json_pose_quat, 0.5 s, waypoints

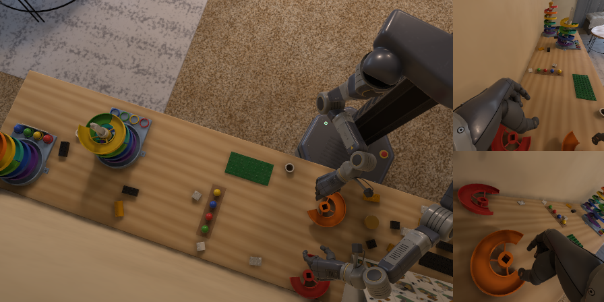R 416 -105 807, 15 14 -98, 80 -60 4, 27, tips 15 17 124, 15 76 125, 7 43 75, -10 40 66, -22 39 60. L 638 -84 978, -35 -30 -89, -70 72 3, 27, tips 15 -17 125, 15 -76 126, 6 -43 74, -10 -40 66, -22 -39 60. Base. Camera 726 -375 2250, -18 -11 -98, -50 87 0
{"right": {"position": [0.416, -0.105, 0.807], "rotation": [0.031, -0.888, -0.448, -0.101], "gripper": 0.027, "thumb": [0.015, 0.017, 0.124], "index": [0.015, 0.076, 0.125], "middle": [0.007, 0.043, 0.075], "ring": [-0.010, 0.040, 0.066], "little": [-0.022, 0.039, 0.060]}, "left": {"position": [0.638, -0.084, 0.978], "rotation": [0.224, 0.368, -0.899, 0.077], "gripper": 0.027, "thumb": [0.015, -0.017, 0.125], "index": [0.015, -0.076, 0.126], "middle": [0.006, -0.043, 0.074], "ring": [-0.010, -0.040, 0.066], "little": [-0.022, -0.039, 0.060]}, "base": [0.000, 0.000, 0.000]}

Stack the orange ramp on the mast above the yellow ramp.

{"right": {"position": [0.416, -0.106, 0.807], "rotation": [0.032, -0.888, -0.447, -0.101], "gripper": 0.028, "index": [0.014, 0.075, 0.125], "middle": [0.007, 0.043, 0.074], "little": [-0.021, 0.039, 0.060]}, "left": {"position": [0.638, -0.085, 0.977], "rotation": [0.224, 0.368, -0.899, 0.076], "index": [0.015, -0.075, 0.126], "little": [-0.021, -0.039, 0.060]}, "base": [-0.011, 0.066, -0.001]}
